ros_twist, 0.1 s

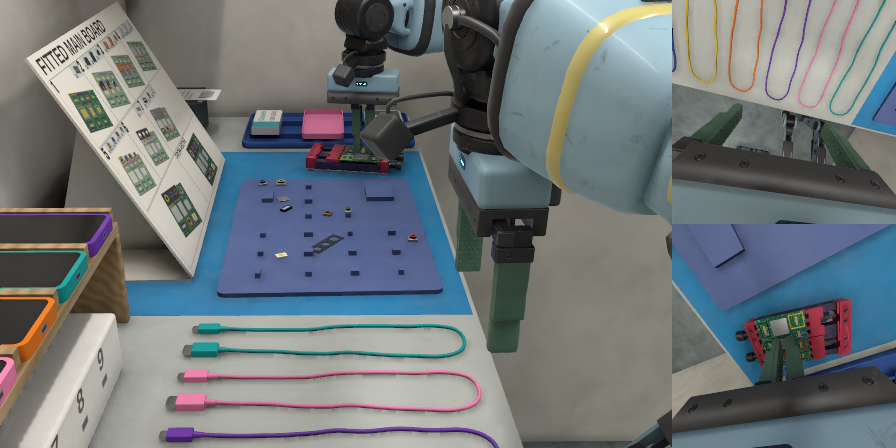R 448 -449 40, -1 0 -100, 98 -21 -1, 6. L 404 226 142, 0 0 -100, 0 -100 0, 110. Base. Camera 537 722 426, -3 -91 -41, -100 4 0

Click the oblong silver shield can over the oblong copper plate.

right_twist: {linear: {x: 0.000, y: 0.000, z: 0.000}, angular: {x: 0.00, y: 0.00, z: 0.00}}
right_gripper: {position: 0.008}
left_twist: {linear: {x: 0.000, y: 0.000, z: 0.000}, angular: {x: 0.00, y: 0.00, z: 0.00}}
left_gripper: {position: 0.110}
cmd_vel: {linear: {x: 0.000, y: 0.000}, angular: {z: 0.00}}
